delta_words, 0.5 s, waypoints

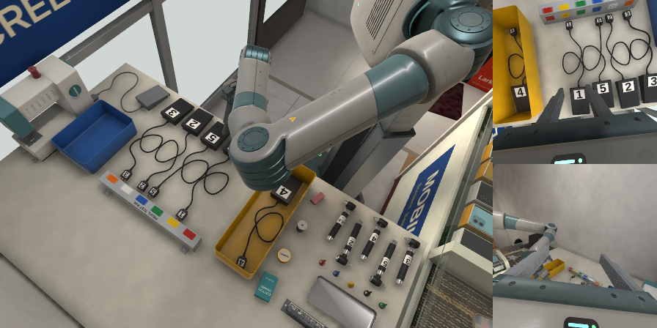R -198 438 809, 9 13 -99, -99 14 -7, 128. L 14 819 553, -17 95 -25, -82 1 57, 54. Camera 966, 5 87 48, 100 -6 0

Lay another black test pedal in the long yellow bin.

R away 1 L right 14 down 60 away 33 cw 1 open 26
